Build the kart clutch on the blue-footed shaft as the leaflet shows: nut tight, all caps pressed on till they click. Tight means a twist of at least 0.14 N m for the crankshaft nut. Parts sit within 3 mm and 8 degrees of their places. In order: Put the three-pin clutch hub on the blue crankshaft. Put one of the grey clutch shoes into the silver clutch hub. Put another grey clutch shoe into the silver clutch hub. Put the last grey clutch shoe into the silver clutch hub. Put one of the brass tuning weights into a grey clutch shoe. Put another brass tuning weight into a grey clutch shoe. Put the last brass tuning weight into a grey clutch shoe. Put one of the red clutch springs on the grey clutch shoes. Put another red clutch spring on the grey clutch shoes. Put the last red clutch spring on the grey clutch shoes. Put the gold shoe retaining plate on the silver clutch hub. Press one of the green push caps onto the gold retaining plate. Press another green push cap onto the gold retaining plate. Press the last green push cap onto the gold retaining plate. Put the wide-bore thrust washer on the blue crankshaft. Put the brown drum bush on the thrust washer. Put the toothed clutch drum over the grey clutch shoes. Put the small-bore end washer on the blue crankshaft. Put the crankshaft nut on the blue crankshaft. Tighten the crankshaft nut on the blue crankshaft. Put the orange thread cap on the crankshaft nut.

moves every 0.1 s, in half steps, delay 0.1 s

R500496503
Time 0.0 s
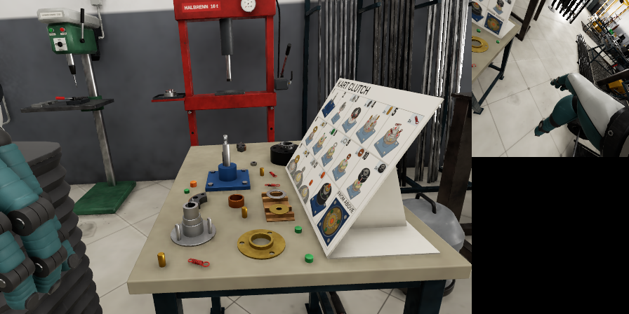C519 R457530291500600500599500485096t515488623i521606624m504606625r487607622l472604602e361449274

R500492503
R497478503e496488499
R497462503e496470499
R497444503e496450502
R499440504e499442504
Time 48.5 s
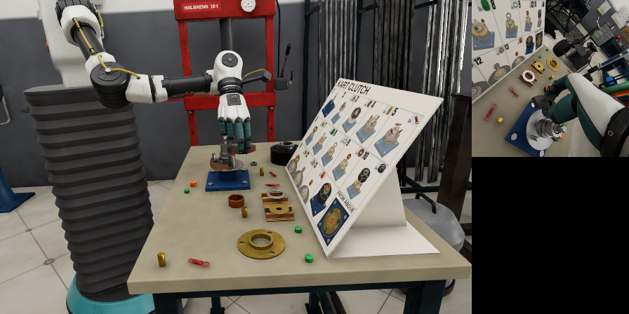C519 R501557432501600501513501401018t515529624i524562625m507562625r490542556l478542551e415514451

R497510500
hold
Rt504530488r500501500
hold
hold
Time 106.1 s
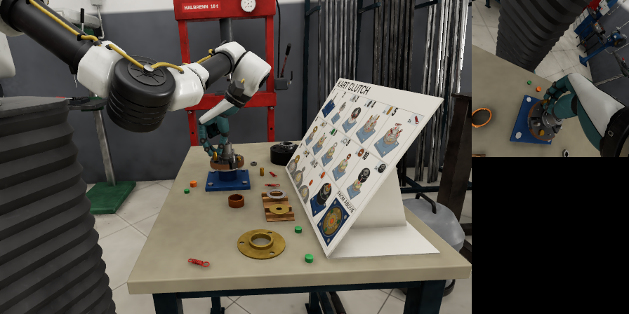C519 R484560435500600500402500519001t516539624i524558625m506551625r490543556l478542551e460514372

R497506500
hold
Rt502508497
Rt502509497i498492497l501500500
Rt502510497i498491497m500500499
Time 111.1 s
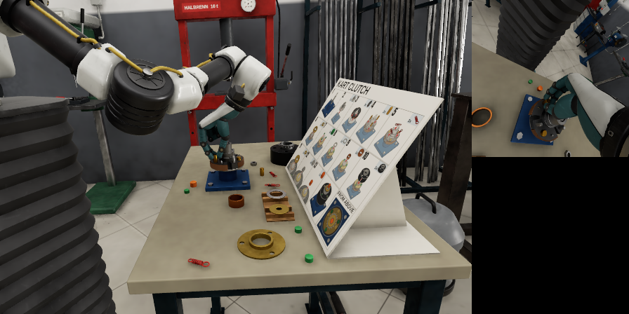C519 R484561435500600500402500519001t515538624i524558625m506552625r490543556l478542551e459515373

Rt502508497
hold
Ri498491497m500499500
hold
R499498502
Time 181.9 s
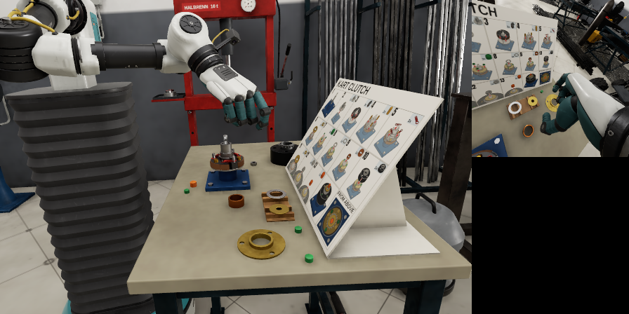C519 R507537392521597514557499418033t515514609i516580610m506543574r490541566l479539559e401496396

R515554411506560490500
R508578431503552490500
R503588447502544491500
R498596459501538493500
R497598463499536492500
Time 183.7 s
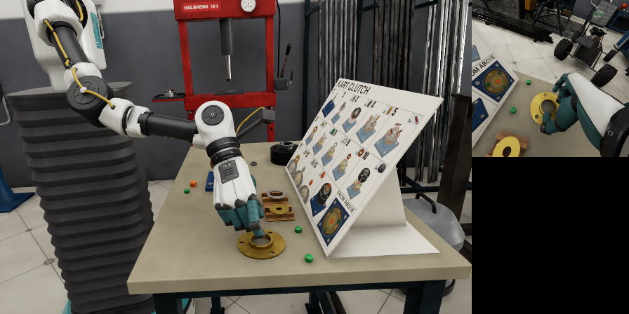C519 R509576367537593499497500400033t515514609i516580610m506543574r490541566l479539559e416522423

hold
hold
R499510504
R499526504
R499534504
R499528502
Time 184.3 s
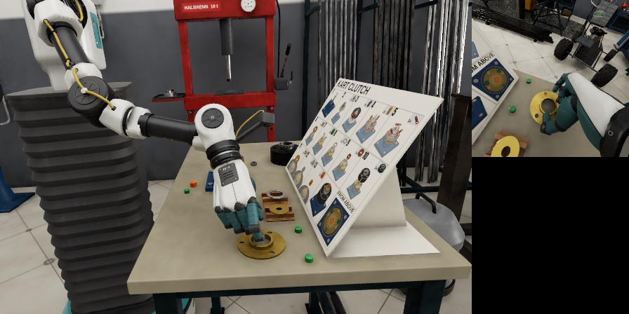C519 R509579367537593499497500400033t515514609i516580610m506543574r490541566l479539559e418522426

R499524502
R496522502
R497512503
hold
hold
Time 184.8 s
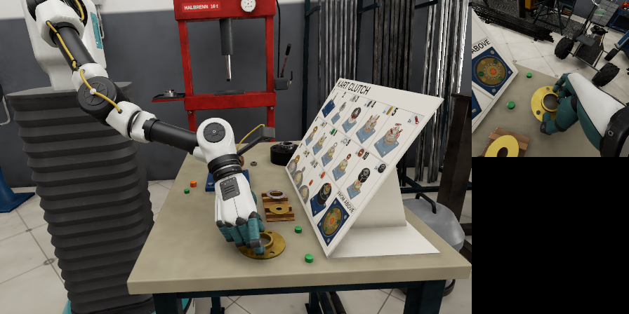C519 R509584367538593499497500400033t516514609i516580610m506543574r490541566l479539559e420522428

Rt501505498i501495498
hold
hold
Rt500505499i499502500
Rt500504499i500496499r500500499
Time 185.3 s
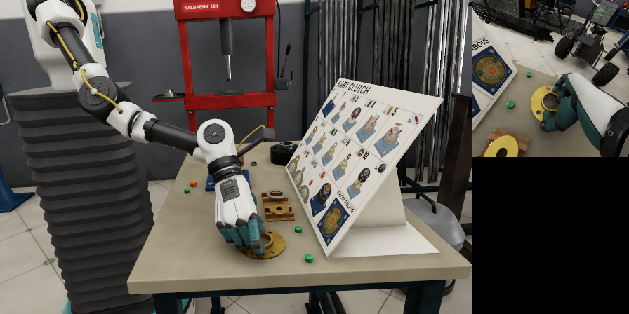C519 R509585367537593499497500400027t517518607i516576608m506543574r490541566l479539559e420522428

R496498502t500507499i501491498m500500497r500500497l500500498
Rt501510498i502487496l501500497
Rm500500497r499500497
Rt500511498m500500497r499500497l501501497
Rm500500497r500500497
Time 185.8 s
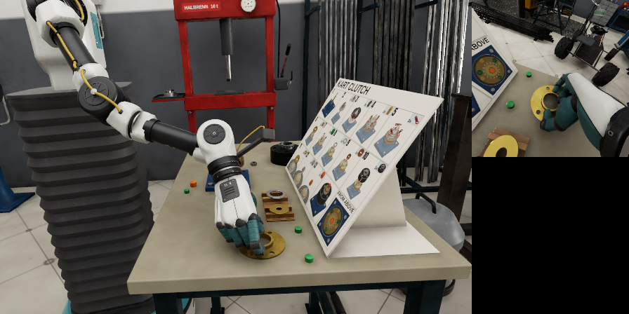C519 R509585367537593499497500400025t517519606i516575607m506543570r490541562l479539556e420522428

R497494503m500500497r500500497l500500498
R499484502t500511497m500500497r500501497l500500498
R499470502
R497448503m500500497r500501497l500501498
R495428512
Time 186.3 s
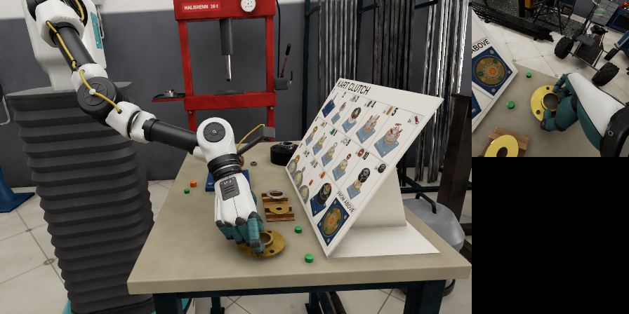C519 R509582367537593499497500400024t516520607i516575607m506543566r490541558l479540553e418522426

R491408529
R486394548500498500500m500501499r500501499l500501499
R483386564
R481386573500496500500
R479396584
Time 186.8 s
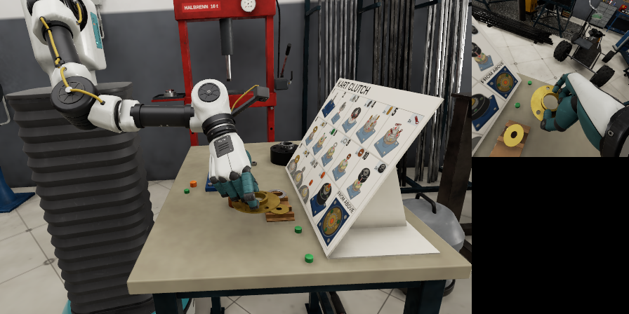C519 R507560376538593498497499400025t516520607i516575607m506544563r490542556l478541551e408520416

R476410597502496501500
R472436610502496501500
R470456622502494501500
R470478629500494500500
R470488629500494500500
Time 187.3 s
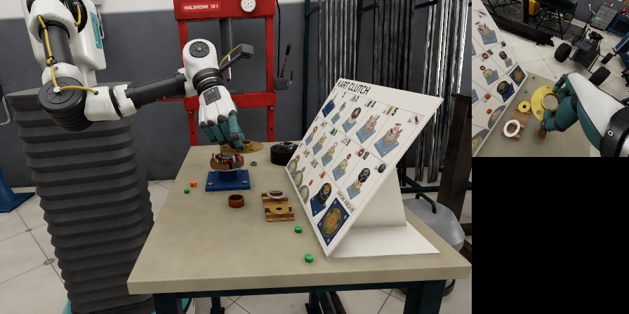C519 R500544401538593500501500400025t516520607i516575607m506544563r490542556l478541551e405525421

R470496629
R469498626502496501500
R470500622502496501500
R471502615500496500500
R476514590500496500500
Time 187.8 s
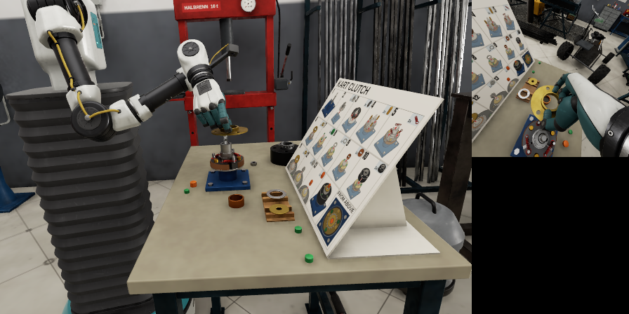C519 R494544430537593501504500400025t516520607i516575607m506544563r490542556l478541551e404540451

R484530562
R491548529
R497556510
R497556500
R499546502
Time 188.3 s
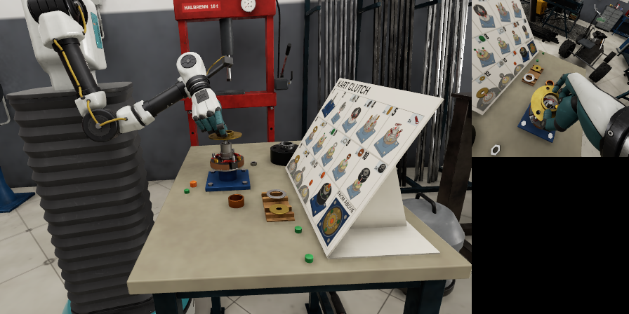C519 R491554441537593502505500400025t516520607i516575607m506544563r490542556l478541551e398544460

R497526503
R499508504
hold
hold
hold
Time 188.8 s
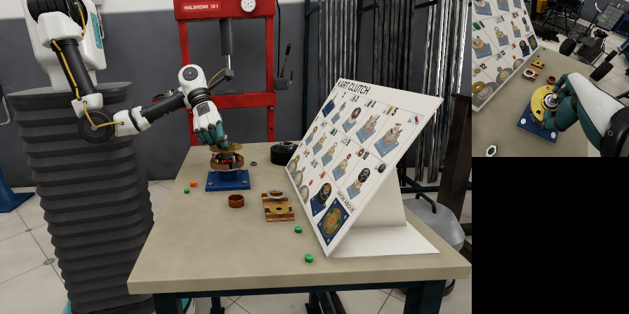C519 R491559441537593502506500400025t516520607i516575607m506544563r490542556l478541551e397544461

R499504502502502501500
R499512502504502501500
R499516502
R497514500502502501500
hold
hold
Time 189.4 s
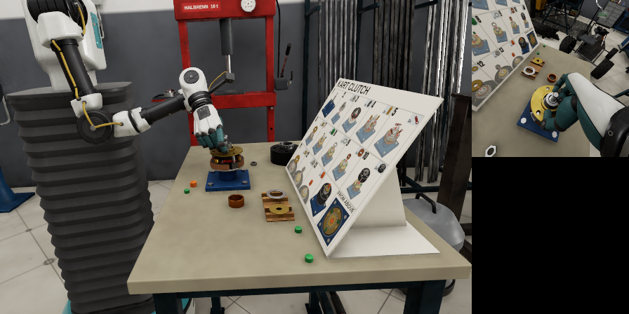C519 R491562441537593503504502400025t516520607i516575607m506544563r490542556l478541551e396544460

hold
R502500504
R503500505500498500500
R503498505500494500500
R500498506500492500500
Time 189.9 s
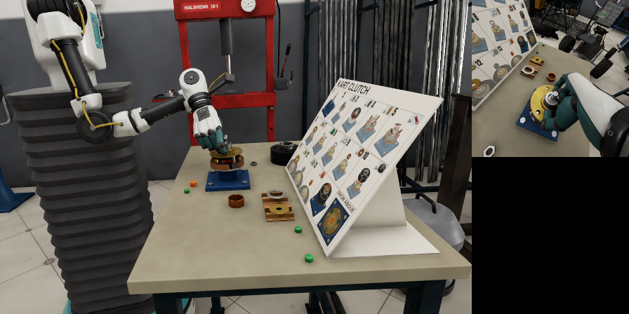C519 R491563441537593504505502400025t516520607i516575607m506545563r490542556l478541551e396544460

R499498504
R499500502
R500498500500502500500
R501498498500508500500
R501498498500510500500
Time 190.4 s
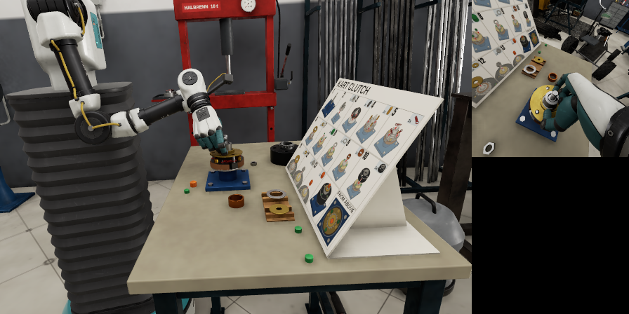C519 R490563441537593505507502400025t517520607i516575607m506544563r490542556l478541551e395544460

R503498500499512502500
R504498501
hold
R506496502498496499500
R505496504498492499500t502511496i501490498m500501500
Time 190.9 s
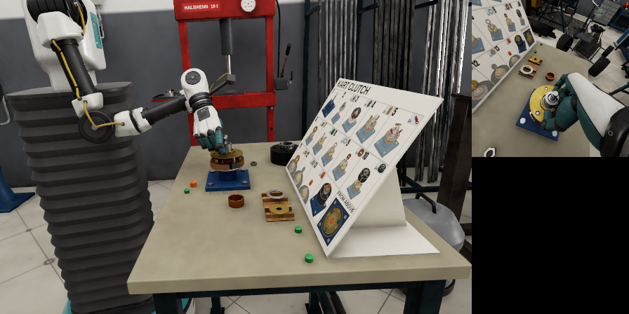C519 R491563441536593502500502400025t516520607i516574607m506545563r490542556l478541551e397544461

hold
R502496501
hold
hold
R502504501
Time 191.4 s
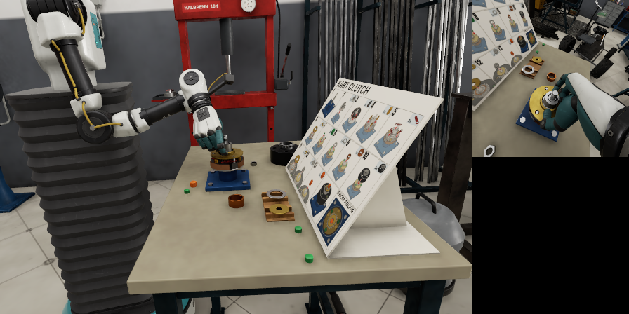C519 R490563441537593503504502400025t517520607i516575608m506546562r490542556l478541551e396544460

R502510501
R502510501
hold
hold
R504502501t500505498i501494498
Rt500500501i500499500
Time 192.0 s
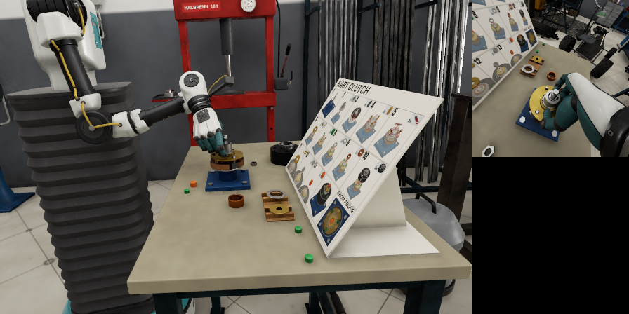C519 R490564441537593503504501400025t517520606i516575608m506546562r490542556l478541551e395544460

Rt500498500i500502500
R503502503t498496501i499504501
Rt498493502i499506503m500500502r500499502l500499501
Ri499504502m500498508r500497503l501497503
Rt500498501m500496509r500499506l501498505
Rm500499508r500499504
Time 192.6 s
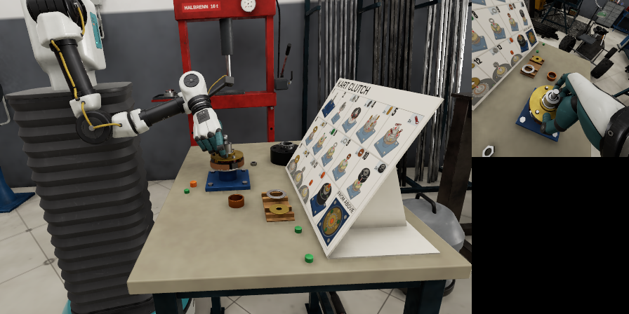C519 R490564441537593503504501400033t515513609i515580610m506542568r490540561l479539555e395544461

R504492501m500500507r500500503l500500502
R504476501m500501508r500500502l500500502
R506458500500496503500m500501509r500500502
R506444500499490507500i500499500m500503508r500500502l500500502
R494452492498478514500m500502505r500500502
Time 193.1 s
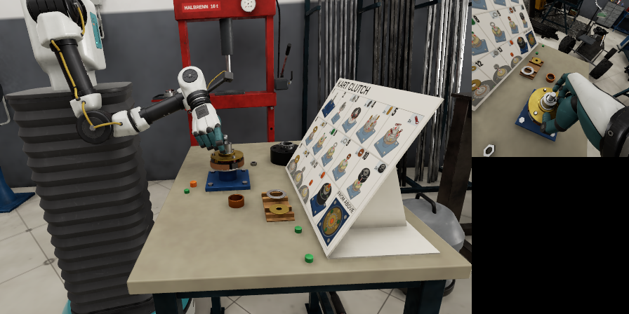C519 R490557441534594504508502400034t516514609i515580610m506544580r490540564l478539558e397544459

R469478481493468523500m500500498r500500502l500500502
R439500464492460528500m500499495
R414512450490458528500m500499495
R406522447489460525500
R412538452489462525500
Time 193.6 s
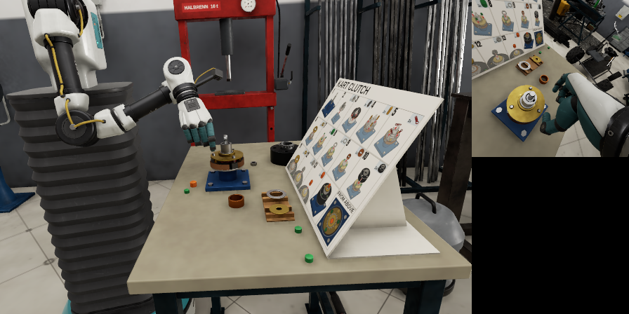C519 R475559432514599505536500407033t516514609i515580610m506544575r490540566l478539560e386540439

R430554465490468521500m500500499
R447566473491474516500
R465566483492480512500
R481556492
R491538498497494503500
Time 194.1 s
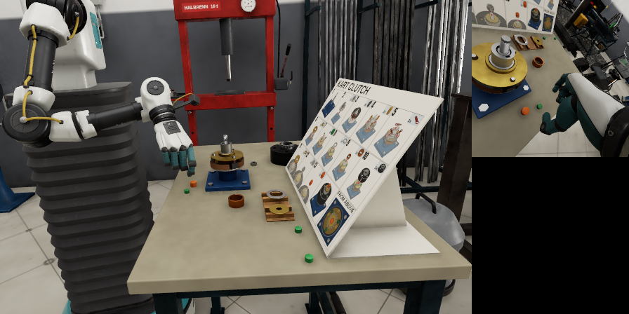C519 R463573425501600500554500416033t516514609i515580610m506544574r490540566l478539560e371535427

R499518502
hold
hold
R500498503
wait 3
R503498503
hold
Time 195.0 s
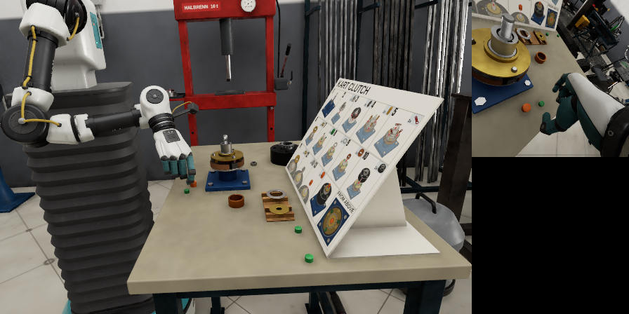C519 R462576425501600500555500416033t516514609i515580610m506544574r490540566l478539560e370535428

hold
hold
R500514503t501505498i501494497
R500528503t502513498i502488498
R500534503
R503528503t501505499
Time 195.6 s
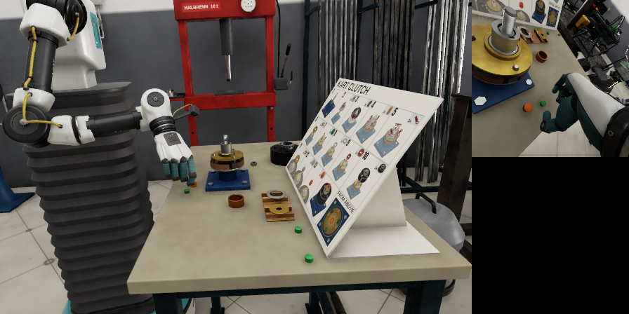C519 R463580425500600500555500416020t517522607i517571608m506544574r490540566l478539560e369537431

R502526501t499499500i500497500
R502524501
R500514503t500501500
Ri500499499
R500498503t501503499i501496498m500500499r500500499l501500499
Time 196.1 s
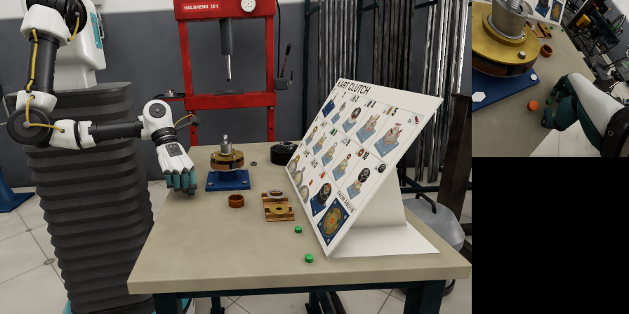C519 R463585425500600500555500416016t517525607i517567608m506544574r490540566l478539560e369538434

Rt500502500i500499500m500500501r499500500l501500500
Rt500503499i500498499m500500499
Rt500504500i500496501m500500501r500500501
Rt500504500
Rt500504501i500496501
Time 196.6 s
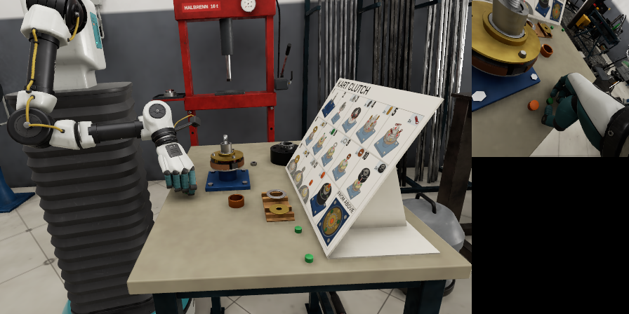C519 R463585425501600500555500416008t517530606i518562608m506543574r490540566l479539560e369538434

Rt500503500i501495500
Rt500503500i501494500
Rt500503500i501494500
Rt500501499i500497498m500500499r500500499
Rt501508495i501492494m500500497r500500497l500501498
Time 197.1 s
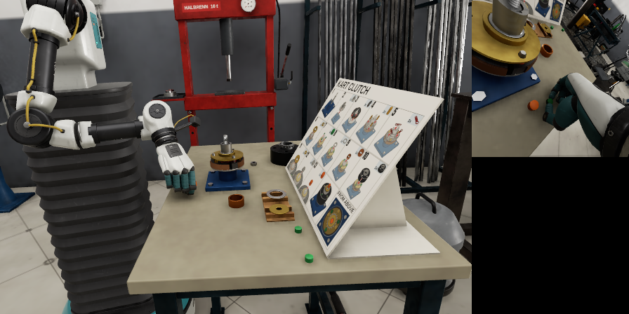C519 R463585425501600500555500416003t517532607i518557609m506543574r490540566l479539560e369538433

Rt502515491i503487490l500500497
Rt502516491i503486490m500500497r500500497l501500497
Rt502517491i503484490m500500497r500500497l501500497
Rm500500497r500500497
Rm500500497r500500497l500500498
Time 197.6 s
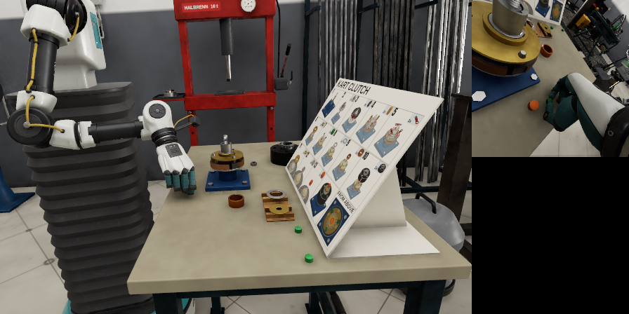C519 R463585425501600500555500416001t517534606i519557608m506544570r490540562l479539556e369538434

Ri502483489m500500497r500500497l500500498
R502486501
R502466501m500500497r500501498l500501498
R503440503500502500500
R503418505500506500500
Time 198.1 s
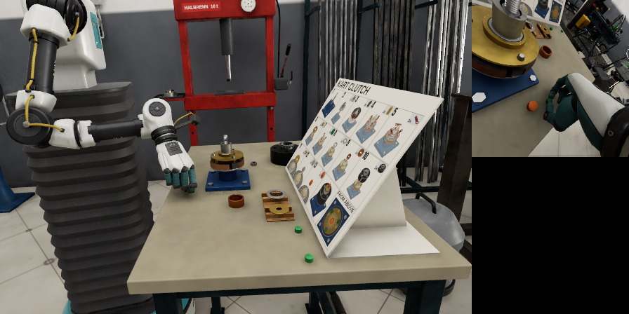C519 R463580425501600500555500416001t517534606i520557609m506544565r491541558l479540552e369537431

R517406517500510500500t503516491m500501498r499501499l500501499
R540406536499512502500
R563418556500514503500
R580430570500516503500r500501499l500501499
R575448566500516500500
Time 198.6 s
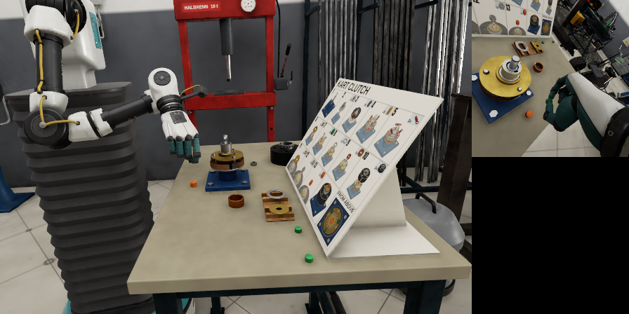C519 R471562432500600500547500412002t517534606i520557609m506545563r490541557l478541551e388542444

R557468551500516500500
R531496529500514500500
R511520512
R500530503
R497518500
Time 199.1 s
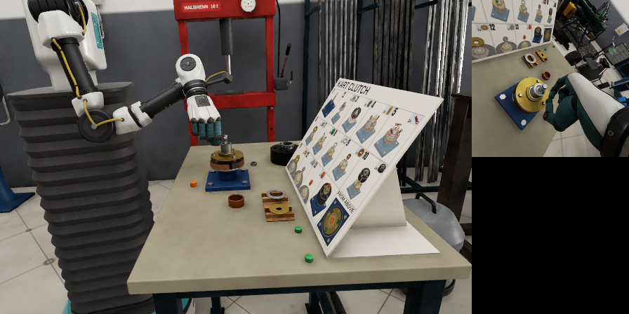C519 R481559440500600500537500407002t517534606i520557609m506545563r490542556l478542551e398543457

hold
hold
R499504502
R498510499
R498514499
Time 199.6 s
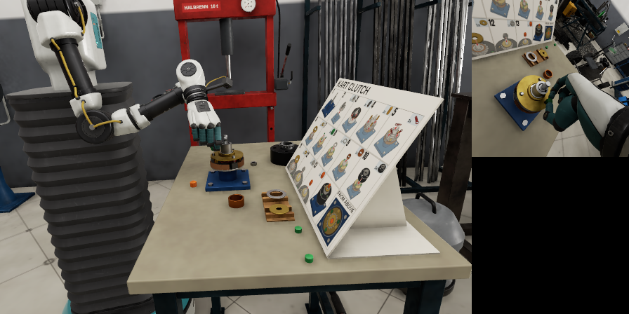C519 R481562440500600500538500407002t517534606i520557609m506545563r490542556l478542551e397543457

R498510499
hold
R499500502
hold
hold
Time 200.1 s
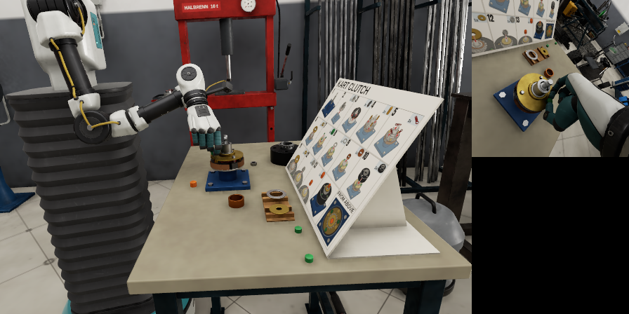C519 R481564440500600500538500407002t517534606i520557609m506545563r490542556l478542551e396544457

hold
hold
hold
R499496502
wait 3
R499500502
R499504502
R499508502
R500508503
R500512503t504516492i503483488r500501500
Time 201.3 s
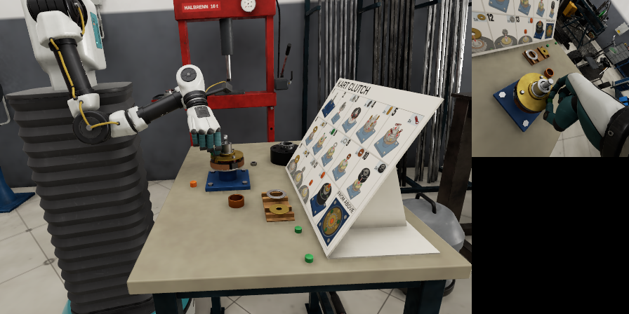C519 R481564440501600500538500407002t517534606i519557608m506545563r490542556l478542551e395544456

R500516503
R499516502
R499514502
R499508502
R499502502
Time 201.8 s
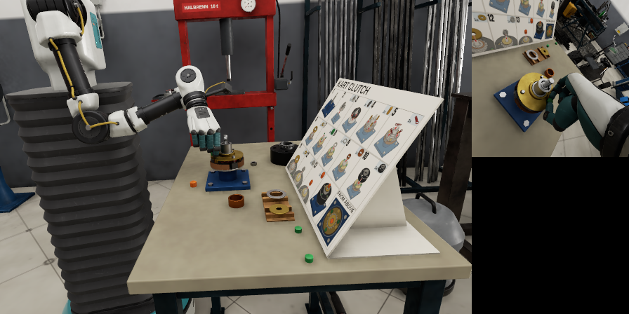C519 R481565440501600500538500407002t518534606i518557608m506545563r490543556l478542551e395544456

R499496502
R499492502
R499492502
R500490503
hold
hold
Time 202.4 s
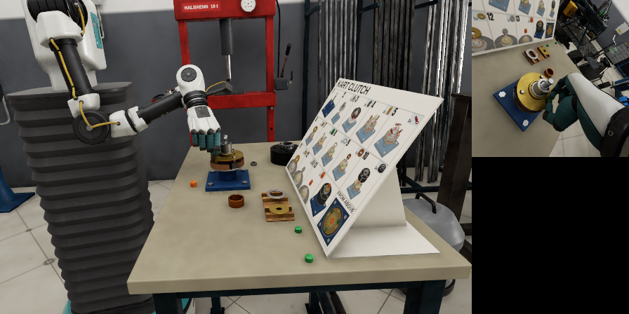C519 R481564440500600501538500407002t519534607i518557608m506545563r490543556l478542551e396544457

hold
Rt501508496i502491495
Rt500500499i500499500
Rt500498500i500502500
Rt500495501i499505500
Rt500491500i499511499m500499503r500499502l500499501
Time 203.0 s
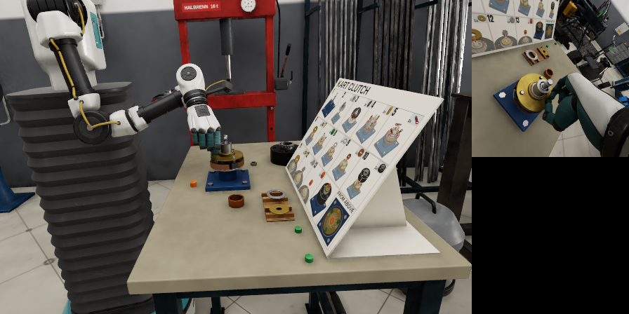C519 R481563440501600500538500407005t519532607i518559609m506545563r490543556l478542551e396544457

Rt499495499i499508499m500500506r500500504l501497503
Rm500500506r500499504l500499504
Rt499501500m500500506r500497504l500499503
R499488502m500499505r500498504l501499505
R499472502m500500504r500498503
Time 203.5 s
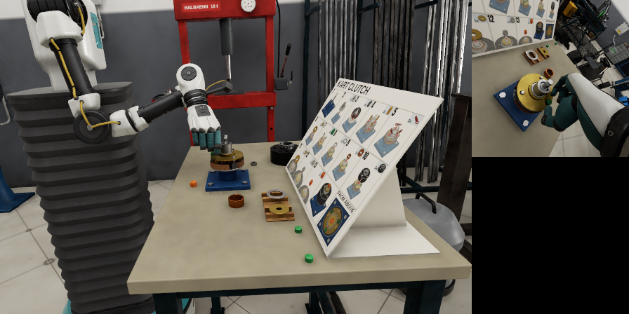C519 R481563440500600500538500407013t517527607i517567608m506544572r490540562l478539556e396544457

R498454496r500500502l501500504
R496444486499502502500m500500501r500500502
R494452458499506502500
R489472423500512500500r500500502
R484490392500516500500
